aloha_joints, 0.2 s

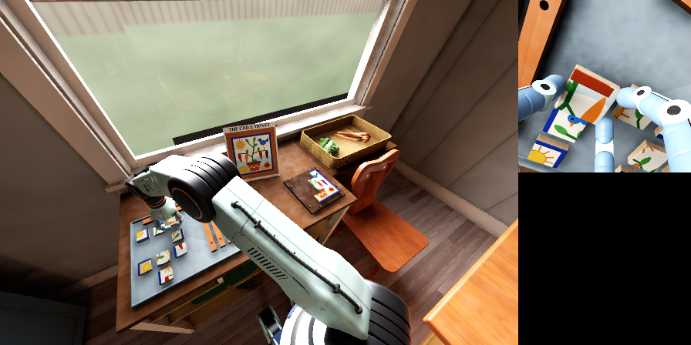R joints -30 52 66 -5 55 -146, 527 323 49, 0 0 -100, -100 1 0, 43, tips 0 -47 147, 18 11 148, -19 11 148. Torso joints 248. Base. Camera 45 172 717, 61 -33 -72, -48 -88 0
[-0.526, 0.900, 1.150, -0.093, 0.956, -2.555, 0.31, 0.000, -0.047, 0.147, 0.018, 0.011, 0.148, -0.019, 0.011, 0.148, 0.248, 0.000, 0.000, 0.000]

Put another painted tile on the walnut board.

[-0.526, 0.898, 1.152, -0.093, 0.955, -2.555, 0.20, 0.000, -0.043, 0.146, 0.015, 0.007, 0.147, -0.018, 0.008, 0.147, 0.248, 0.000, 0.000, 0.000]
